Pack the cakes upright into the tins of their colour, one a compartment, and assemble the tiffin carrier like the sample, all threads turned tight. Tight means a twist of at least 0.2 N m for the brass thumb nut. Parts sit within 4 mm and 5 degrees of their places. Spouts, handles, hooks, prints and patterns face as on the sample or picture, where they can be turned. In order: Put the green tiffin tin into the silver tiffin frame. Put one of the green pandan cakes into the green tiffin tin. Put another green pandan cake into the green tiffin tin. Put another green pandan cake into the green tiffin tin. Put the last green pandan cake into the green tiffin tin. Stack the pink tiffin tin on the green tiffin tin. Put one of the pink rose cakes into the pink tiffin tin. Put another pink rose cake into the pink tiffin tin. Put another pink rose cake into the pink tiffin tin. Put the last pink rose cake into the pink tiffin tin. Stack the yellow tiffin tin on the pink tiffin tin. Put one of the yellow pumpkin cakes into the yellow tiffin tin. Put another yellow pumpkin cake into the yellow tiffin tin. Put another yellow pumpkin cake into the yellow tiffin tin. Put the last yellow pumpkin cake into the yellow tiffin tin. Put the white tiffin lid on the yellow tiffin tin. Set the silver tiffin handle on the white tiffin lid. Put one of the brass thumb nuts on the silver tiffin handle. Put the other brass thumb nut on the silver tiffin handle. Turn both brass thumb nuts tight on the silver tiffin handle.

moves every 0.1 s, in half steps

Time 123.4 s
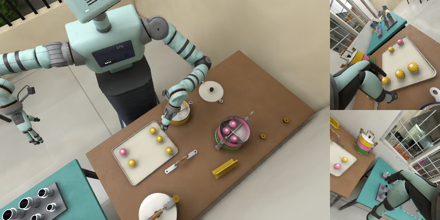C565 R364671309500600500537500407081t513490603i518589604m503590605e298650373 L489724331502600498551500586031t512490604i513431605m506463562e541702411

L399516476494518492500e446524437
L400518468492520493500e441524437
L404518461492520493500e435520438
L408516457491518492500
L409516455491518492500
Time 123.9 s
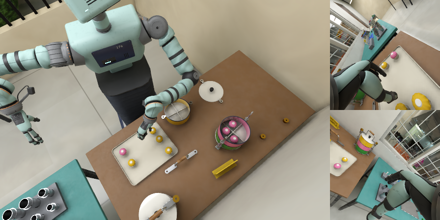C565 R364672308500600500537500407081t513490603i518589604m503590605e298650373 L461729320509599491566501575031t512490604i513431605m506463562e524708393

L408518454492518493500
L409518452491518492500
L410516454491518492500
L412516455492516493500
L419518459491516495500
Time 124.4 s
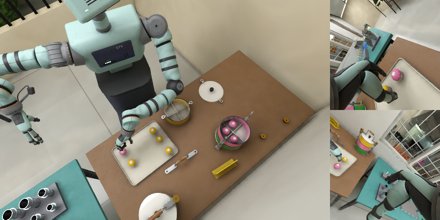C565 R364672308500600500537500407081t513490603i518589604m503590605e298650373 L436735306515597482578499563031t512490604i513431605m506463562e503706378

L446522474493512496500
L474522488
L493512496
hold
hold
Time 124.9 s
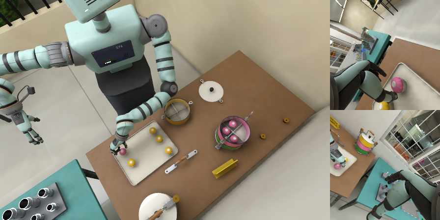C565 R364672309500600500537500407081t513490603i518589604m503590605e298650373 L430739303515597480580500560031t512490604i513431605m506463562e495705375

hold
hold
hold
hold
L503498503
hold
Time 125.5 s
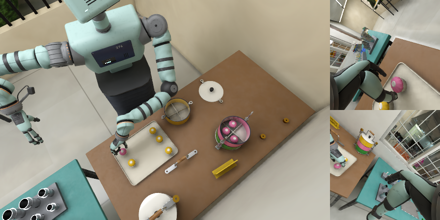C565 R364672309500600500537500407081t513490603i518589604m503590605e298650373 L430740303515597480580500560031t512490604i513431605m506463562e495705375

hold
hold
L503508503t500497500i500503500
L506522502t501494500i501506500m500500498
L503528503t500497500i500502500m500500501
L502524504t500498500i500502500
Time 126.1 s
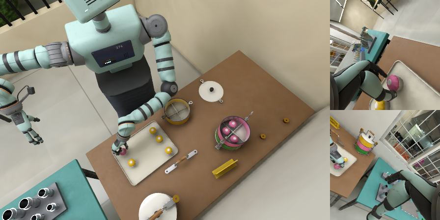C565 R364672309500600500537500407081t513490603i518589604m503590605e298650373 L431744303515597480580500560025t513486604i513435605m506463561e495707376

L500514503t500496500i500505500
Li500505500
L500498503t500496500i500505500
Lm500500499
Lt501495499i501505499m500500497
hold
L503494503t501493499i501507499m500500497
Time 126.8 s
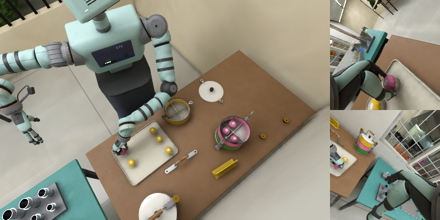C565 R364672309500600500537500407081t513490603i518589604m503590605e298650373 L431746303515597480580500560021t513484604i513438605m506463560e495707377

L509482502m500500497
L517468505500498500500t500494499
L546460508498492499500i500506499m500500497
L576454510500486500500
L592452514500482500500
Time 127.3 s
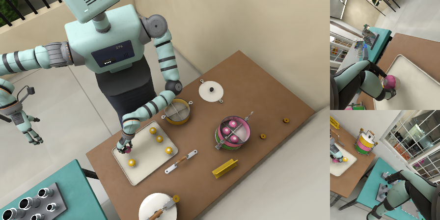C565 R363672308500600500537500407081t513490603i518589604m503590605e298650373 L441738304517597480576500564020t513483604i513439605m506463556e503706379

L596452515500482500500
L596450515500482500500
L594450513501480498500
L594452513501480498500e553486522
L594452513500482500500
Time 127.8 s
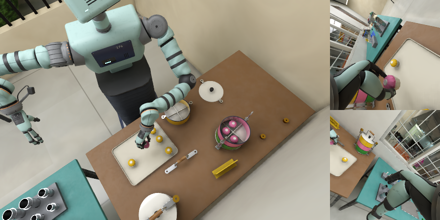C565 R364672309500600500537500407081t513490603i518589604m503590605e298650373 L467725308520597483564500577019t513483604i513439605m506463556e520703385

L596450515500482500500
L596450515500482500500
L594452513501482498500
L594452513501482498500
L594450513500482500500
